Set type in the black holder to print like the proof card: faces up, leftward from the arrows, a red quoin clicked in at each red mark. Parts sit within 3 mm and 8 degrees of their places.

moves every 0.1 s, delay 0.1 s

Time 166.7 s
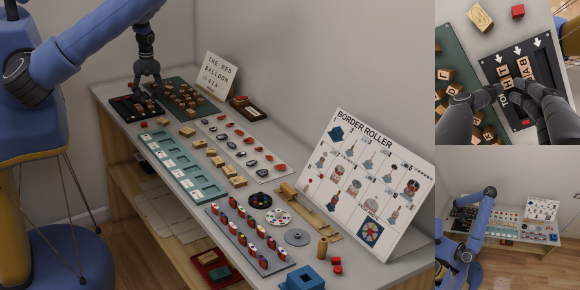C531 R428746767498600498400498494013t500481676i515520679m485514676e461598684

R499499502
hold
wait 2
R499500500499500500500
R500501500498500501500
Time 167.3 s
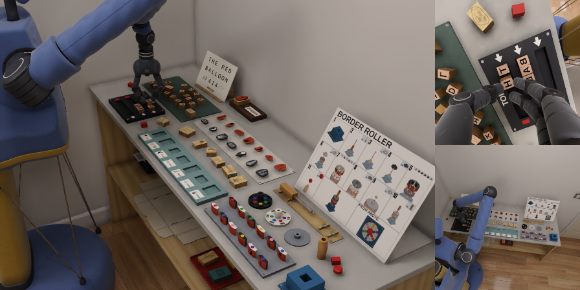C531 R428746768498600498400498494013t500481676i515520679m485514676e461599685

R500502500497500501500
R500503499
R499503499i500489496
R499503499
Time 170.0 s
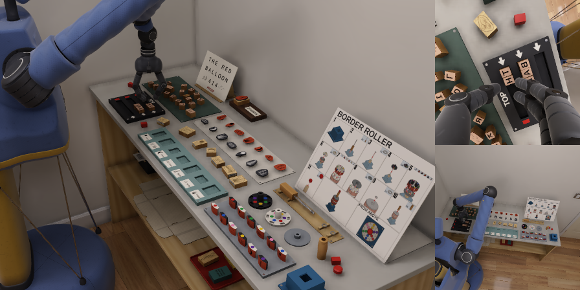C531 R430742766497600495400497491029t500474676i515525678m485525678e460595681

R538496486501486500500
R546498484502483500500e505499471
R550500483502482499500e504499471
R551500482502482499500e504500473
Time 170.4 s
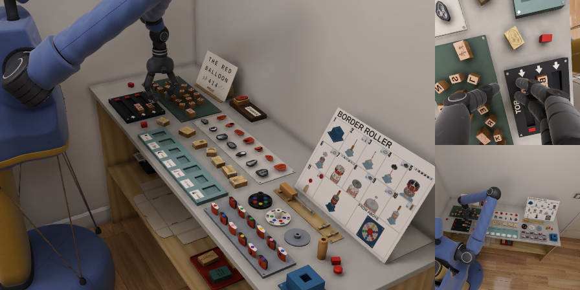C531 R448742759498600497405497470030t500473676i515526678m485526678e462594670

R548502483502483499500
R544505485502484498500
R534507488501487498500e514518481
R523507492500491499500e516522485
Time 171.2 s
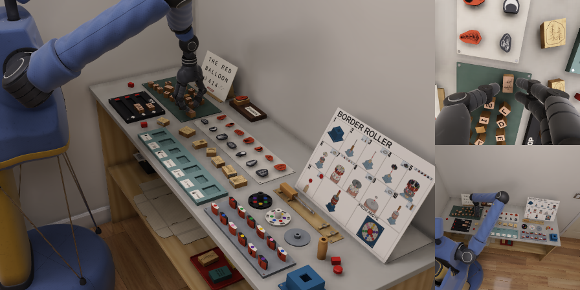C531 R473746750500600500418500443030t500473676i515526678m485526678e468601658

hold
hold
R499500501
R499502500
R499503500
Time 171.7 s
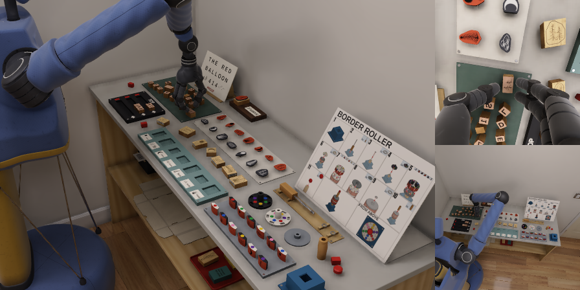C531 R473746750500600500418500443030t500473676i515526678m485526678e468601658

R499504500
R499505500
R499505500
R499505501
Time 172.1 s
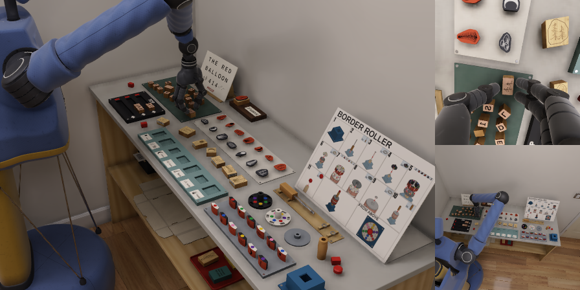C531 R473749750500600500418500443030t500473676i515526678m485526678e469603658

R498505501
R498503501
R499501500
hold
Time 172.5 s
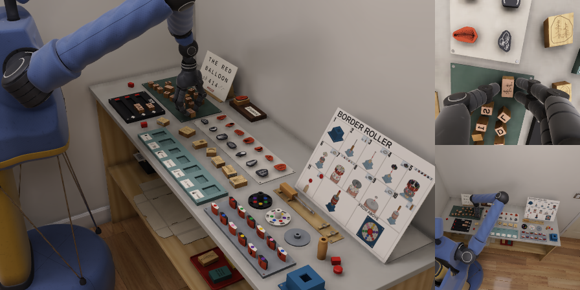C531 R473751750500600500418500443030t500473676i515526678m485526678e470604659

Rt500504500i500496500m500495500
hold
Rt500504500i500496500m500495500
Rt500504500i500496500m500496500
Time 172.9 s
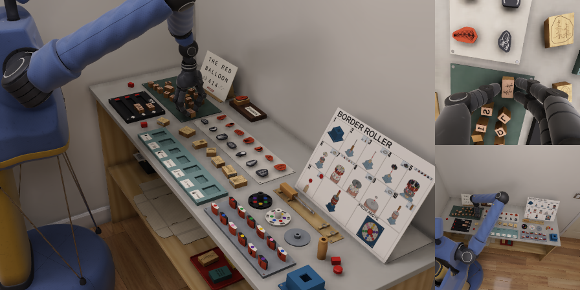C531 R473751750500600500418500443025t500476676i515523678m485523678e470604659

Rt500501500i500499500m500499500
Rt500504499i500497499m500497499
Rt500506497i500495498m500495497
Rt500507497m500494498
Rt500508497i500495498m500494498
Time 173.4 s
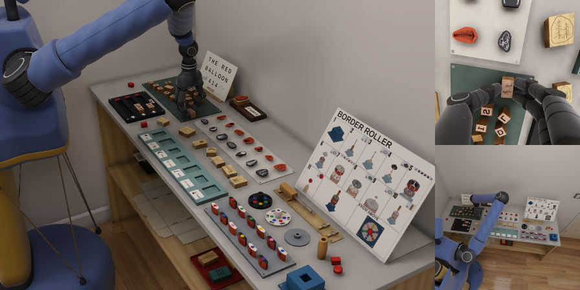C531 R473751750500600500418500443020t500478676i515521678m485520677e470604659

Rt500507498
hold
Ri500495499
hold
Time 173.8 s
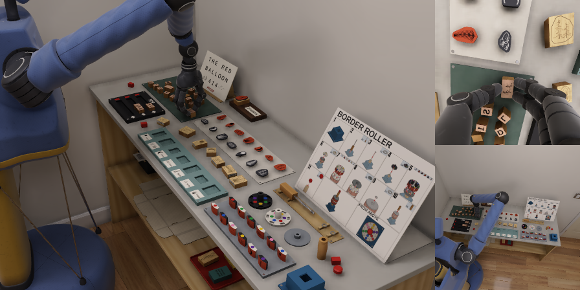C531 R473751750500600500418500443020t500478676i515521677m485520678e470604659

R499495501
R499490501
R499483501
R499479500
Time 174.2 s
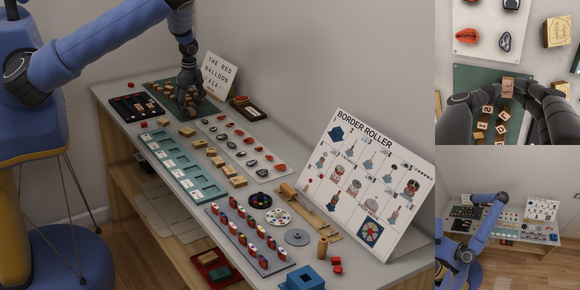C531 R473747750500600500418500443020t500478676i515521678m485520678e469602658

R496480500e493489496
R490486501
R480491501
R467493501500502501500
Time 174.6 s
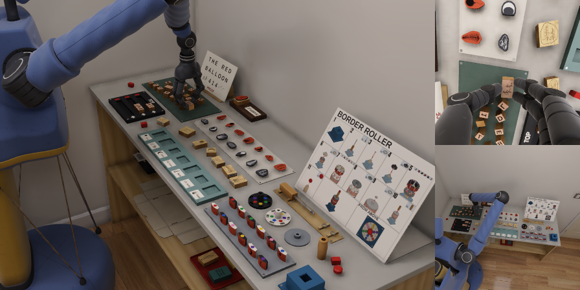C531 R470742750500600500418501443020t500478676i515521678m485520678e466598656

R455494501e496495504
R444496501499502501500e495494510
R439498501499503501500e496495514
R438499501499503501500e497497515
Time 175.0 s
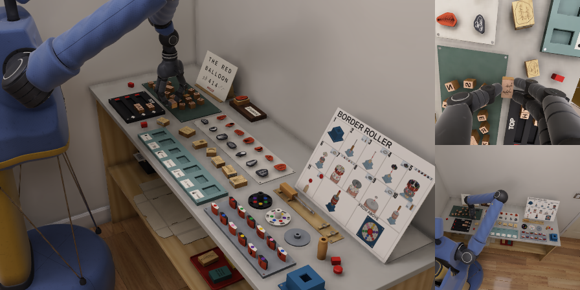C531 R447740751500600500416500446020t500478676i515521678m485520678e464595660

R439499501500503501500e496497518
R438499501500503501500e495498521
R441500501499503502500e496499523
R447503501499502502500e496501524
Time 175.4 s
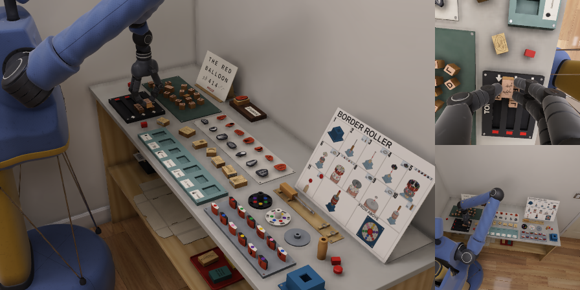C531 R423740751499600499414499450020t500478676i515521678m485520678e461593670

R458505501
R470506501500501501500
R482508501
R492512501
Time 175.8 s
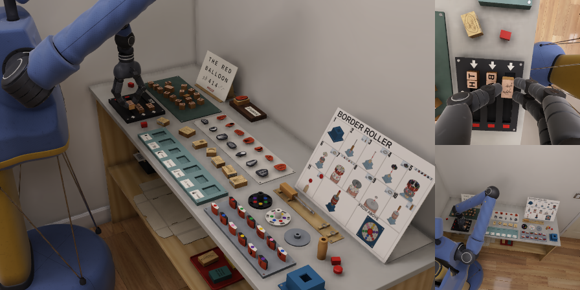C531 R410743751499600499413498451020t500478676i515521678m485520678e459593677

R498511501
hold
R499500500
hold
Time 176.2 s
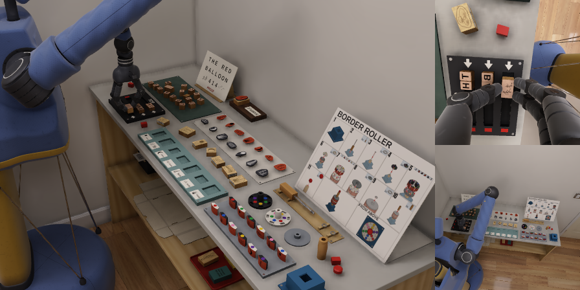C531 R409746751498600499413498451020t500478676i515521678m485520678e461596680

hold
R499500501499499500500
R500501499498498499500
R500502498498498498500
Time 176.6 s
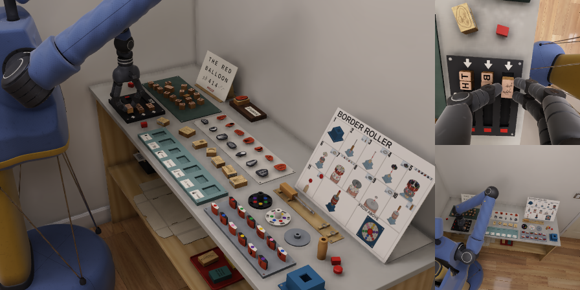C531 R409746751498600498413497450020t500478676i515521678m485520678e461596680

R499502498
R499503499
R500504499
R500504500
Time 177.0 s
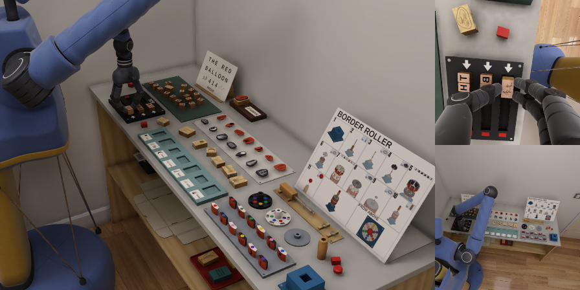C531 R409748750500600497414498449020t500478676i515521678m485520678e461596682

R500502499e500500500
Rt500503499i500497499m500497499
R498499499t500499500i500499500m500499500
Rt500498500i500502500m500502500
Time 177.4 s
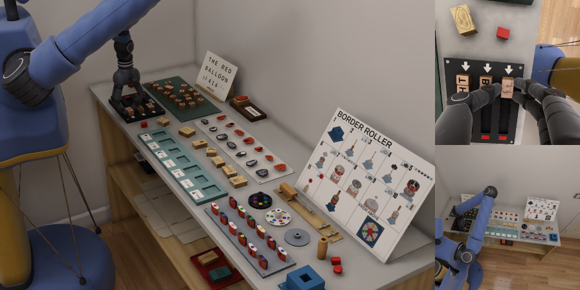C531 R410749750500600497414498449021t500477676i515521678m485520678e461596683

Rt500499500
hold
hold
hold
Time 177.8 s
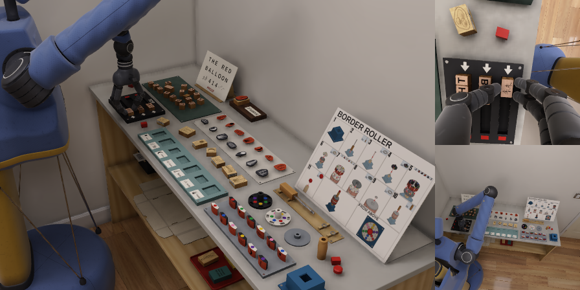C531 R410749749500600497414498449024t500476676i515523678m485522678e461597683

R499495501
R499491500
R499487500m500501500
R499485501500499500500m500500501
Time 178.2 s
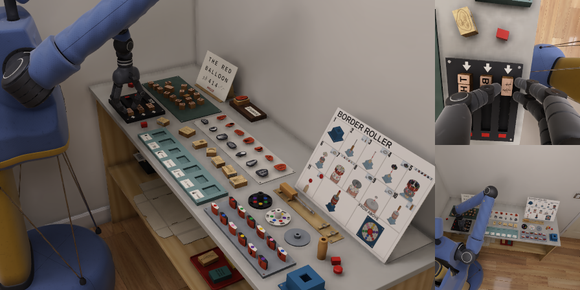C531 R410746749500600497414498449024t500476676i515523678m485522678e460595681

R504487504500496500500m500501500
R511490508500491500500
R523493515500483500500e500497494
R533494522500475500500e497495498
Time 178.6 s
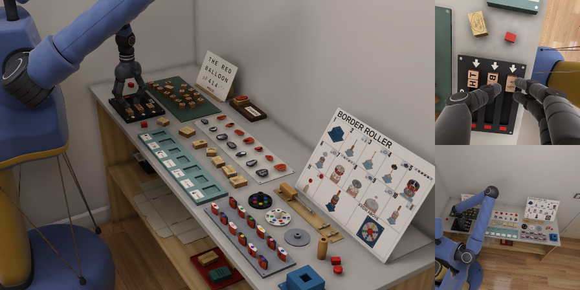C531 R413742751500600497419498441024t500476676i515523678m485523678e459593678

R542497528500469501500e493492503
R547499531501465501500e494495507
R550500532501463500500e497499509
R551500532501462500500e498502512
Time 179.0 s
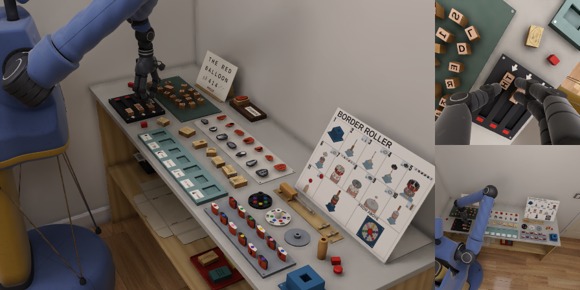C531 R434741765499600497460497409024t500476676i515523678m485523678e456590681

R552501533501461500500e497503516
R552500534502461499500e496502519
R552500533502461499500e495503523
R552500534502460499500e493504527
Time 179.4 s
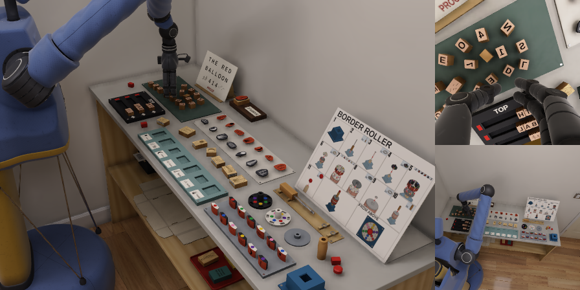C531 R454742776499600498508499400024t500476676i515523678m485523678e455591686

R550502533501462499500e502515523
R545504530501465499500e513526517
R536507523501473499500e516528512
R524508515501482499500e515525507
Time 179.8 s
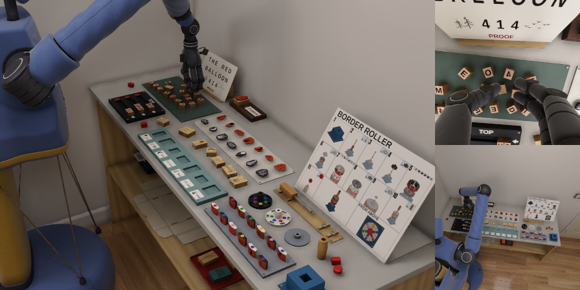C531 R474743789499600499557500418024t500476676i515523678m485523678e455596696

R511507508501490499500e511519504
R503503504e506511502
R499501501500499499500e503506502
Re502504501
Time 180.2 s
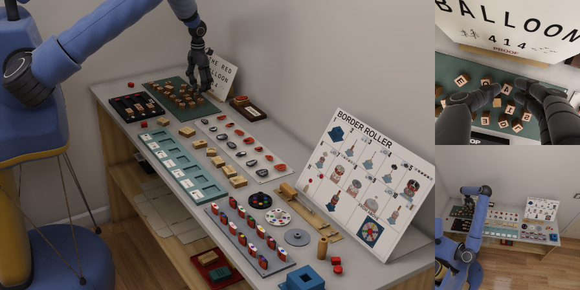C531 R480746792500600500567500426024t500476676i515523678m485523678e460603698

hold
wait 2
R498500501500499500500
R498502501500498500500
R498504501
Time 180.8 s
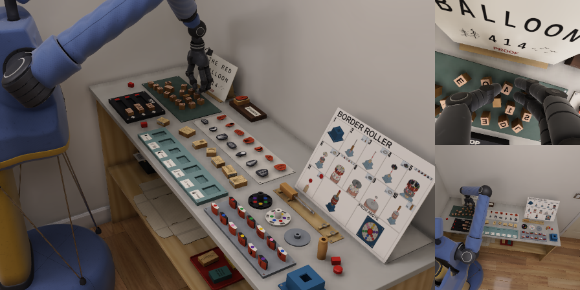C531 R479746792500600500568500426024t500476676i515523678m485523678e460603698

R499504501
R499504501
R499505500
R499505500
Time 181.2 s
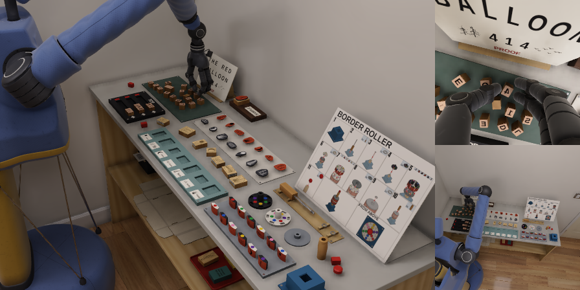C531 R479748792500600500568500427024t500476676i515523678m485523678e460604698

R499505500
R499503501
R498501500
hold
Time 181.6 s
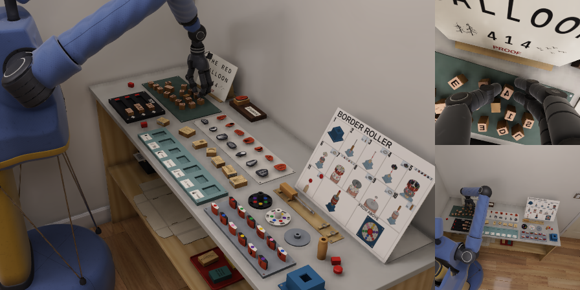C531 R479751792500600500568500427024t500476676i515523678m485523678e461606699

R499499500t500504500i500496500m500496500
hold
Ri500496500m500496500
Rt500504500i500495500m500496500
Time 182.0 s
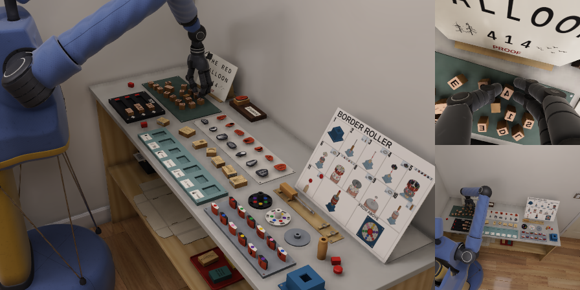C531 R479751792500600500568500427018t500479676i515520678m485520678e461606699

Rt500500501i500499500m500499500
Rt500503499i500498499m500498499
Rt500505498i500497499m500496499
Rt500507497i500496498m500495498
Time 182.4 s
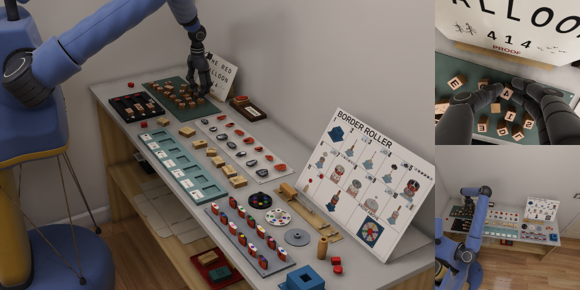C531 R479751792500600500568500427015t500481677i515518678m485519678e461606699

Ri500496499m500494498
hold
Rm500493498
Ri500499500
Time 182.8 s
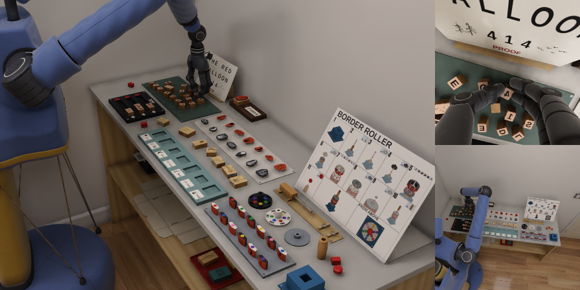C531 R479751792500600500568500427010t500483675i515513676m485519678e461606699

hold
R499497501
R499492501
R499486500
R498481500
R497479500
